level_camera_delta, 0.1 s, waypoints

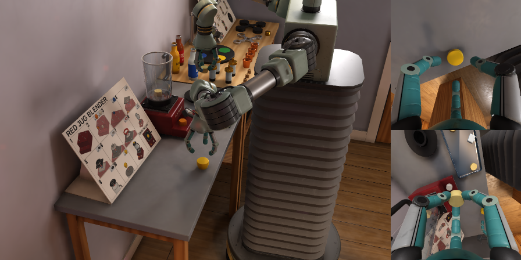R 36 825 1692, 0 100 0, 37 0 -93, 25, tips 0 -19 146, 18 10 146, -18 11 146. L 28 994 1357, 0 100 0, 23 0 97, 64, tips 0 40 146, 35 -20 147, -34 -20 146. Base. Camera 1084, 0 56 83, 100 0 0

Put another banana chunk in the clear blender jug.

R410410480500500499486t500507497i490494496m509495496 L500500499500500500499t500499500i499500499m500500500 B501500500
